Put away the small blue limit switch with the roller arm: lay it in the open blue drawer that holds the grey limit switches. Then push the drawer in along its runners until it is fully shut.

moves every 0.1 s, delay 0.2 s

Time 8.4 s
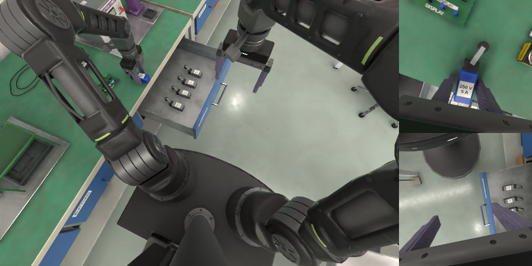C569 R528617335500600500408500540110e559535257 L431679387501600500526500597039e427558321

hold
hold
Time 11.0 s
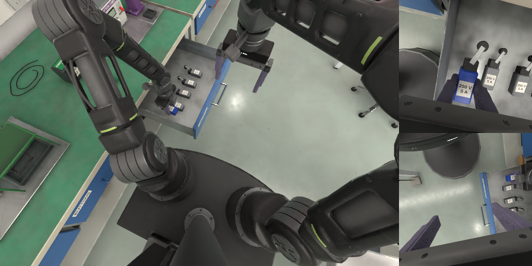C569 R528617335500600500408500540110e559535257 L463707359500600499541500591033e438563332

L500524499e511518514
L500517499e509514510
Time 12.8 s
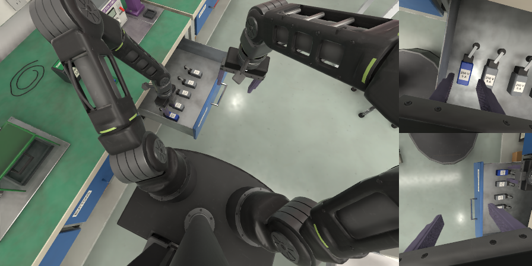C569 R530634343494598521402490519086e562535256 L462699359500600501540499591048e436557326

R503529515513488503460 L493452491
R503529515513488503460 L485457483
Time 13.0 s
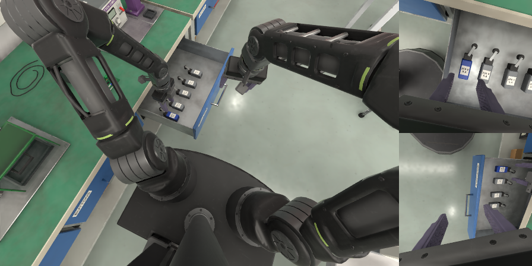C569 R530639346491596528401487511073e563535256 L462690359500600501540499591048e436553322

R502529515514489503460 L477467475
R502529514514489503460 L471476469
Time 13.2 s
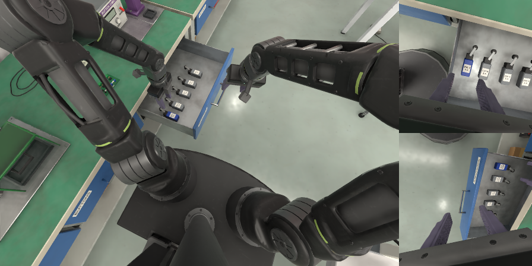C569 R531645350486593535401485501055e564536258 L460680356500600501541499591048e435547312

R503529514513488503460 L469483467
R503529514513488503500 L471487468
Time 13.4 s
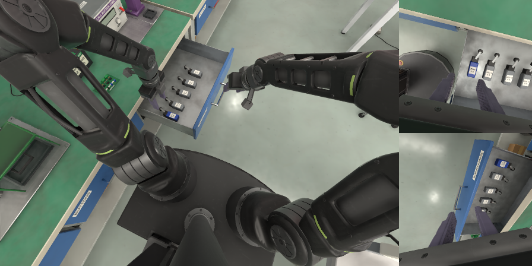C569 R531652353481588543402483491037e566537262 L454674350500600501541499591048e436541302

R503528515514488503500 L478491476
R502528514514488503500 L486494484
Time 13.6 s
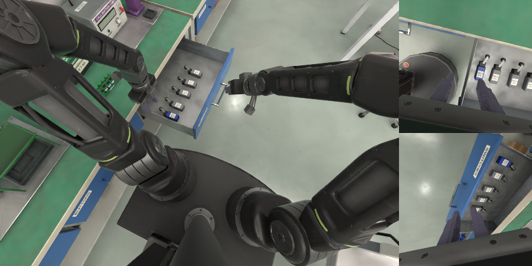C569 R532661358473582550404482478014e572542270 L446670342500600501541499591048e440536288

R501529514513488503500 L493497491
R500529514513488503500
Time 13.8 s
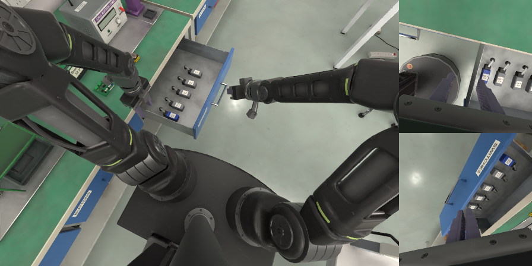C569 R532665360468578554406483470001e575545274 L443669339500600501540499591048e441535286

R499530513513488503500
R498531512513489503500
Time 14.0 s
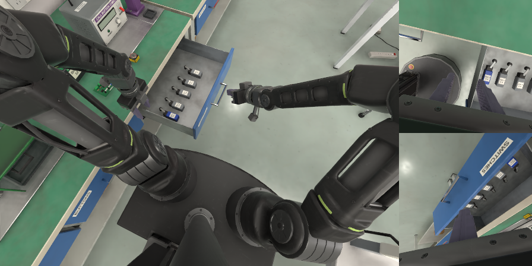C569 R532674364460570559411485457000e586557283 L442668338500600500541499591048e441535284

R496531511514489503500
R494532511514488503500
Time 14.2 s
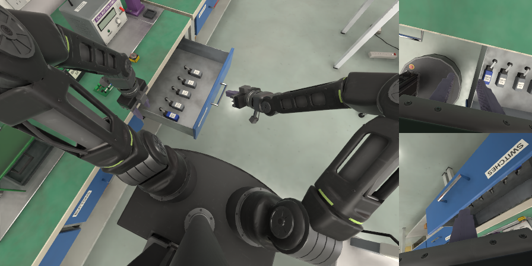C569 R531681367453564562415488448000e592567288 L442668338500600500540500591048e441535284

R491534510513488503500
R490534508512489503500
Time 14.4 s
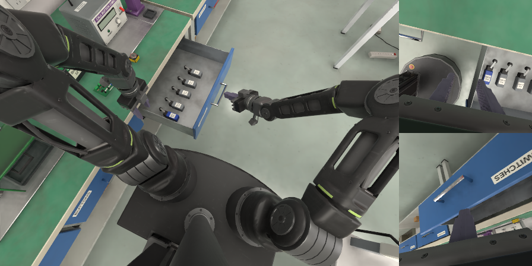C569 R530688370446556563421492440000e596579292 L442668338500600500541500591048e441535284

R490529505510491502500e501544512
R492522503507494502500
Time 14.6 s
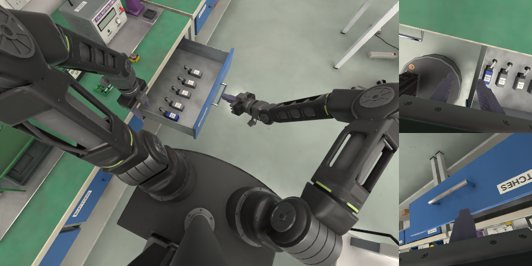C569 R528694371441551563425495434000e598585293 L442668338500600500541500591048e441535284

R495512501504497501500
hold
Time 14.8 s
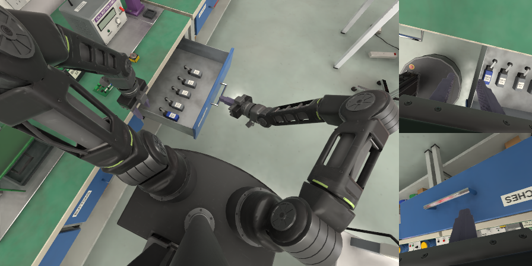C569 R526700372436546562429499429000e599595296 L442668337500600500541500591048e441534283

hold
hold
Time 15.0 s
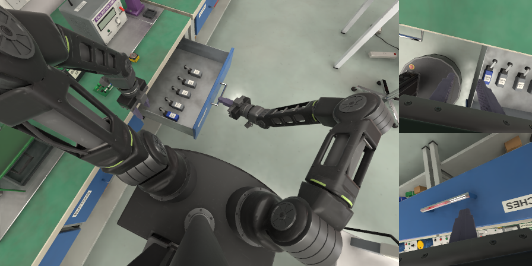C569 R525702373435544562431500428000e598599297 L442668337500600500541500591048e441535283

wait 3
R500499499
hold
hold
R491499503
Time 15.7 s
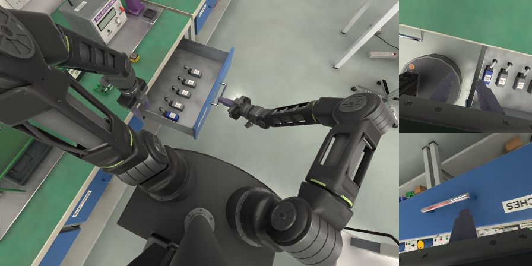C569 R525702373435544562430500428000e598599297 L442668338500600500541500591048e441535283

R482499507
R479499508
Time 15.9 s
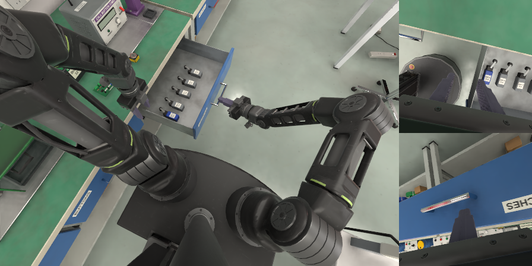C569 R524702373435544562430500428000e597600298 L442668338500600500541500591048e441535284

R480499508
R476499510
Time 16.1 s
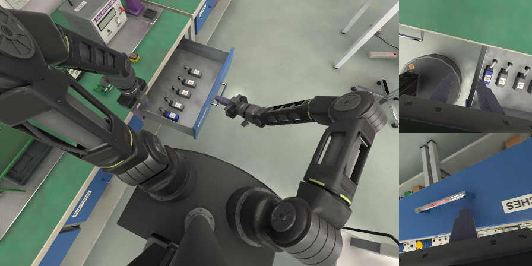C569 R520702375435544562431500428000e596600299 L442668338500600500541500591048e441535283

R469499513
R462499516501499500500
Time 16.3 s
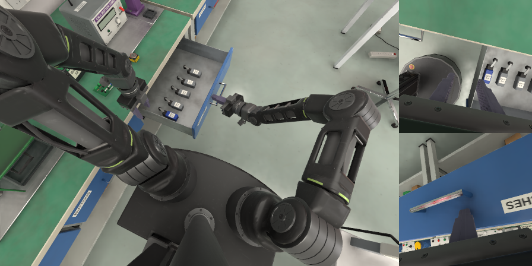C569 R516702377435544562430500428000e594601300 L442668338500600500541500591048e441535284

R457498518
R455498519
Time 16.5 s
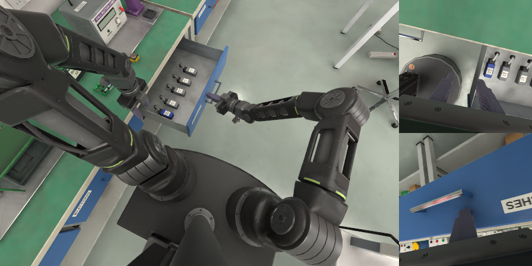C569 R509702380435544562431500428000e589602303 L442668338500600500540500591048e441535284

R456498518
R456498518
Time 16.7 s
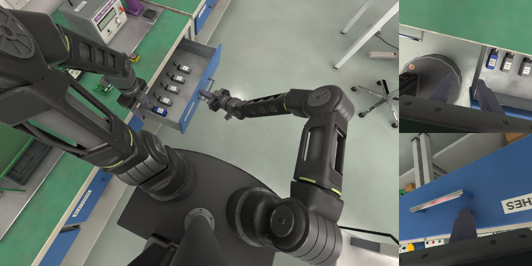C569 R499702384435544562431501428000e583604306 L442668338500600500540500591048e441535284

R456498518
R456498518
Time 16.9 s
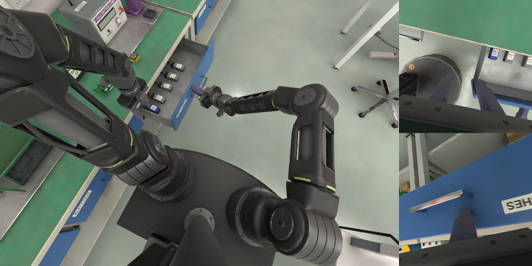C569 R489702389435544562431501428000e576606309 L442668338500600500540500591048e441535284

R457498518
R457498517500500501500
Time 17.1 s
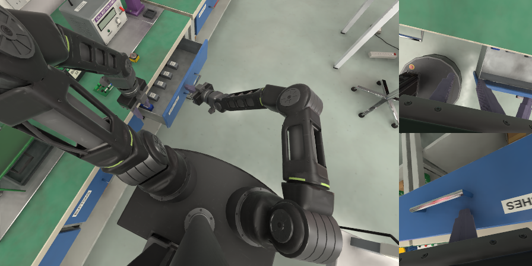C569 R477702394435544562431501428000e563610311 L442668338500600500541500591048e441535284

R459498517
R464498515
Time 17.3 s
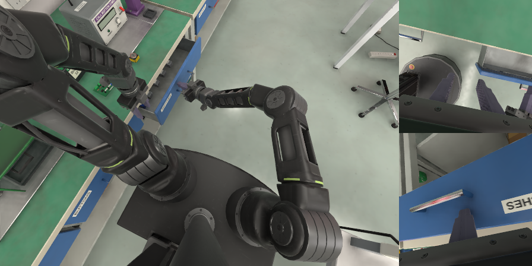C569 R467702398435544562431500428000e555614312 L442668338500600500541500591048e441535284

R471498512
R478498508
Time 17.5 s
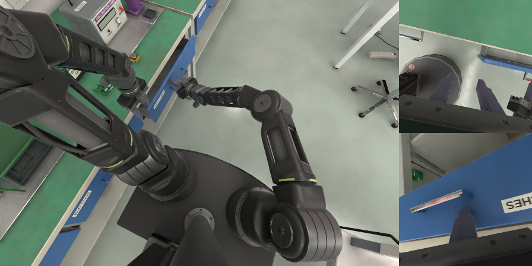C569 R461702401435544562431500428000e552617311 L442668338500600500541500591048e441535284

R484498505
R488498503
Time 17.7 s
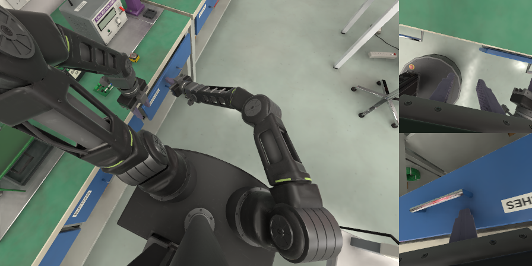C569 R455702404435544562431500428000e546621310 L442668338500600500541500591048e441535283

R491498502
R493498502
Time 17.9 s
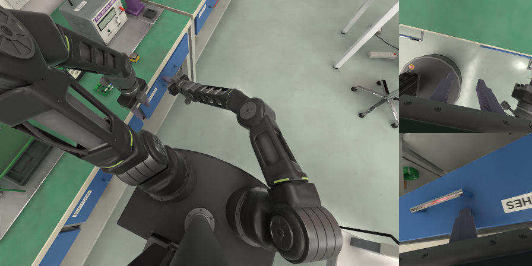C569 R452702405435544562431500428000e543624309 L442668337500600500541500591048e441535283

R494498501
hold
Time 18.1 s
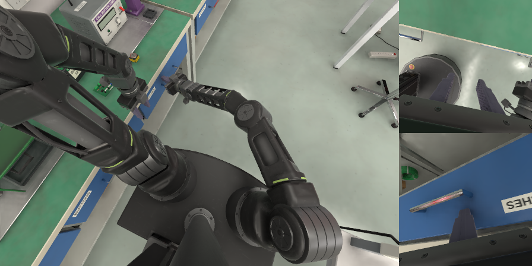C569 R450702406435544562431500428000e541626309 L442668337500600500541500591048e441535283

hold
hold
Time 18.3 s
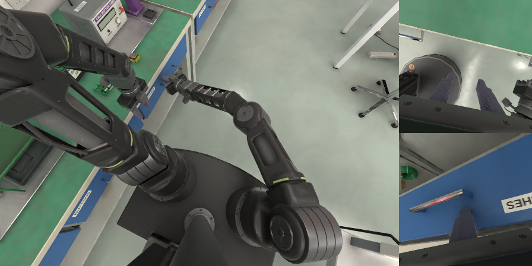C569 R449702406435544562431500428000e540628308 L442668338500600500541500591048e441535284

R503493496
R511488493501500500540
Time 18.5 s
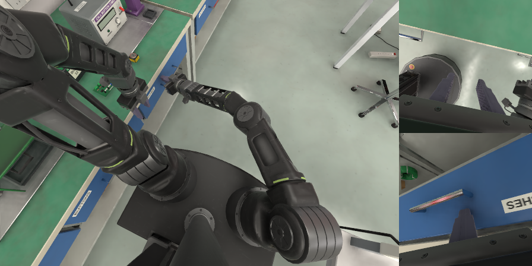C569 R450702406435544562431500428000e540628308 L442668338500600500540500591048e441535284

R523483490500500500540
R530477487500500500540
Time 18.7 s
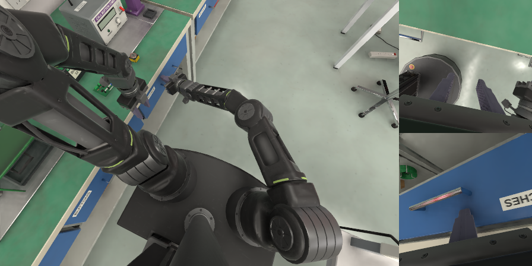C569 R452699405435543562431500428000e543622310 L442668337500600500540500591048e442535283

R531473486500500500540 L501499499
R527473486500500500540
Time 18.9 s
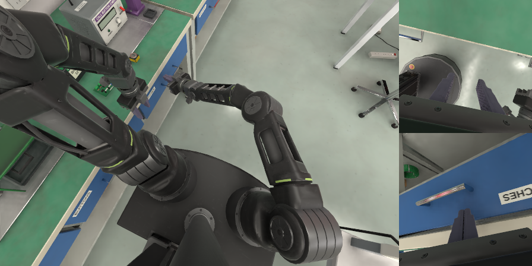C569 R458694402435543563431500428009e548612311 L442668337500600500541500591048e442535283

R522477489500500500540
R517483492499499500540
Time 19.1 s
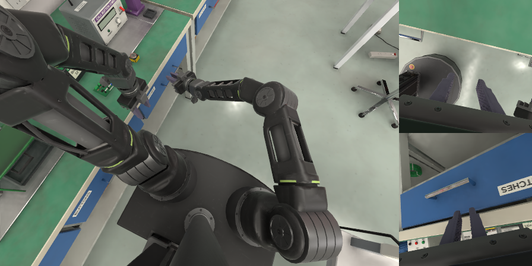C569 R463690400435543563431500428023e551607312 L442668338500600500541500591048e441535283

R509490495499499500540
R503496498500500500540
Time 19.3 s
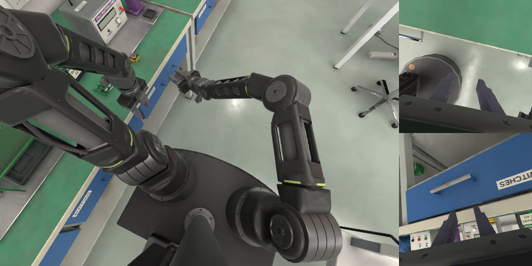C569 R467685398435543563430500428041e555600311 L442668338500600500541500591048e441535284

R500500498500500500540
R500499499500500500540 L501499498
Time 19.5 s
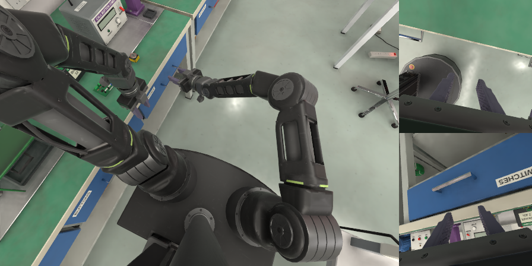C569 R468684398435544562431500428063e558598311 L442668338500600500541500591048e441535284

R501499499500500500538
L501499499
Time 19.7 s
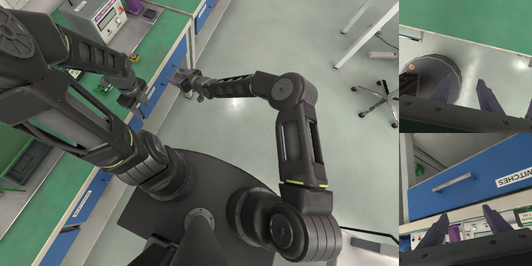C569 R468684397435544562431500428081e558598311 L442668337500600500540500591048e441535283

hold
hold
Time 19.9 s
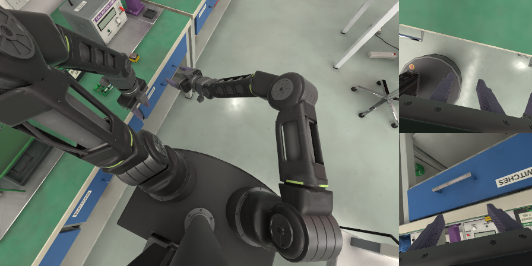C569 R468684397435544562431500428099e558598311 L442668337500600500540500591048e441535283

hold
hold
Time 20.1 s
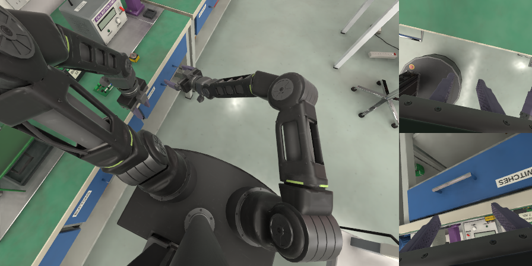C569 R468684397435544562431500428110e558598311 L442668337500600500540500591048e441535283

hold
hold
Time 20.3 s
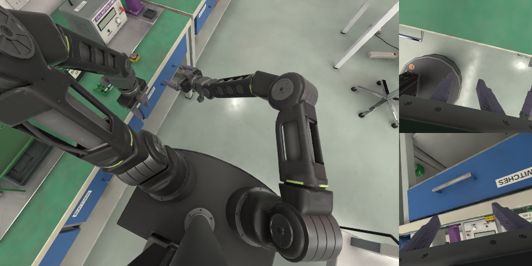C569 R468684397435544562431500428110e558598311 L442668337500600500541500591048e441535283

hold
hold
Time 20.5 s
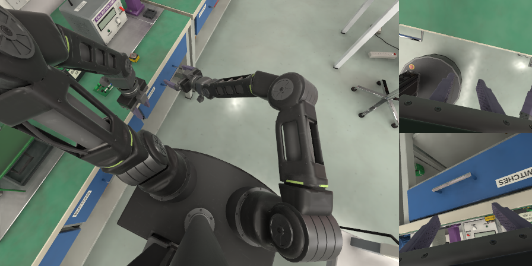C569 R468684397435544562431500428110e558598311 L442668337500600500541500591048e441535283

hold
hold
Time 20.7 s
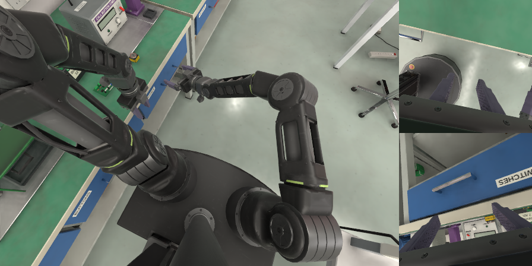C569 R468684397435544562431500428110e558598311 L442668337500600500540500591048e441535283

hold
hold
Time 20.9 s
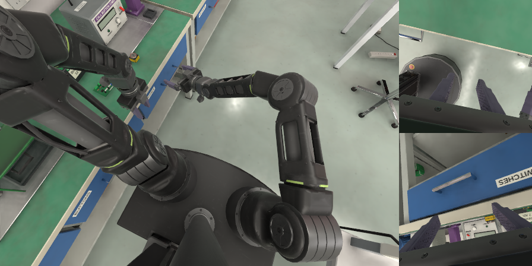C569 R468684397435544562431500428110e558598311 L442668337500600500541500591048e441535283

done
